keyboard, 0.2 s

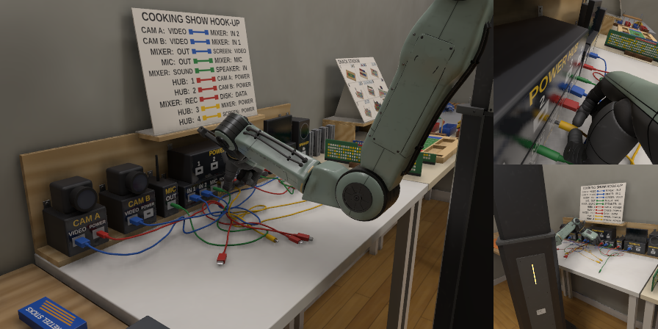R -38 386 1110, -29 92 26, 61 -3 79, 0, tips 22 42 129, 25 66 131, 8 55 75, -14 53 67. Base. Camera 426, 0 27 96, 100 1 0

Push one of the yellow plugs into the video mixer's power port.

> a3 w2
